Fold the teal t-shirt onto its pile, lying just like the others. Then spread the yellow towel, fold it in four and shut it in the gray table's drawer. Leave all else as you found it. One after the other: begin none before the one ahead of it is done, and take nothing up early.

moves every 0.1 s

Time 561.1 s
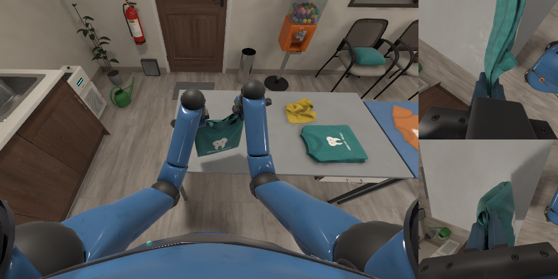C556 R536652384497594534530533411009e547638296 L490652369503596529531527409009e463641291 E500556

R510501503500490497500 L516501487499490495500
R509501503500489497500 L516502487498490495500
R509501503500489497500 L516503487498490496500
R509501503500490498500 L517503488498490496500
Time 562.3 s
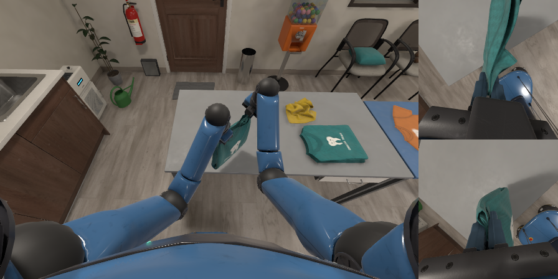C556 R547654387492595530571527435009e552636299 L513655353510596525573510432009e470643283 E500556

R506502501501489498500 L519500488498490496500
R506502500501489497500 L520501489498491496500
R506501500500490497500 L520501489498491496500
R505501500500491498500 L518501491499491496500
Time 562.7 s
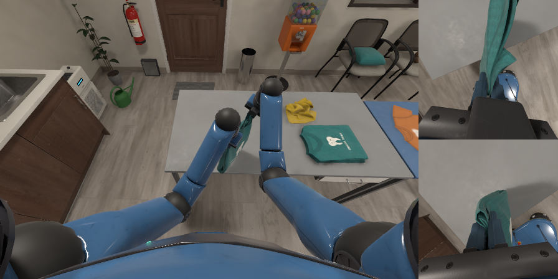C556 R550655388491595529581524447009e554636300 L522655348512596524582504443009e473642281 E500556

R504501500500492498500 L516501492499492496500
R503501500500494498500 L512501493499494497500
R502500500500496499500 L508500495499495498500
L504500498
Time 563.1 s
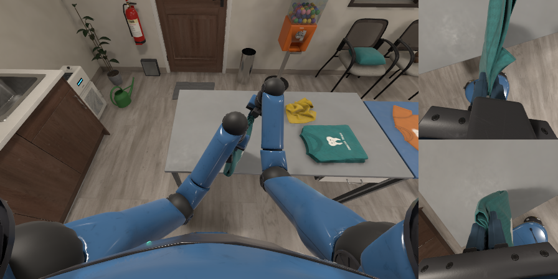C556 R551656388490596528587522455009e555636300 L528656345513596523588500452009e475642280 E500556

R501499500500499500500
L500499499500500499500
hold
hold
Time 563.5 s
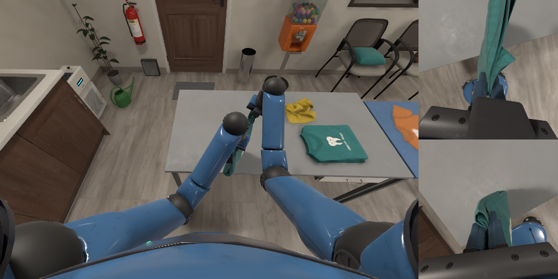C556 R552656388490596527587522456009e555636300 L528656345514596523588498453009e475642280 E500556

hold
hold
R499499499
hold
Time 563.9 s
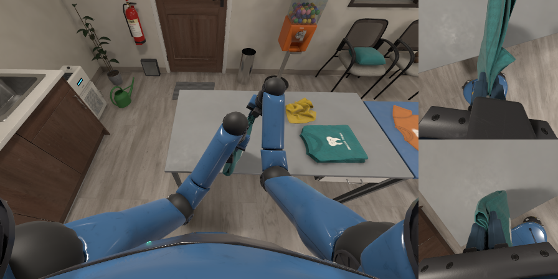C556 R551656388490596528587522456009e555636300 L528656345514596523588499453009e475642280 E500556

hold
hold
hold
hold
hold
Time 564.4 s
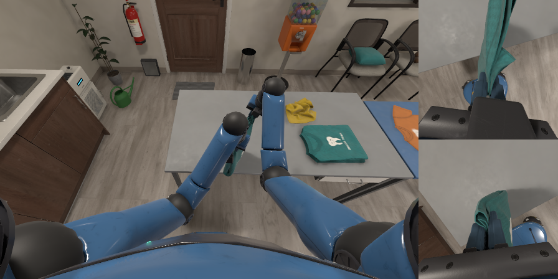C556 R551656388490596527587522456009e555636300 L528656345514596523588499452009e475642280 E500556

hold
hold
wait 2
B500498501
B499495501
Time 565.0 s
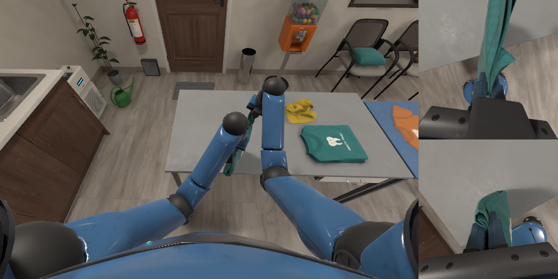C556 R552656388490596527587522456009e555636300 L528656345514596523588498452009e475642280 E500556

B499492502
B499490502
L502499499 B499487503
B498485504
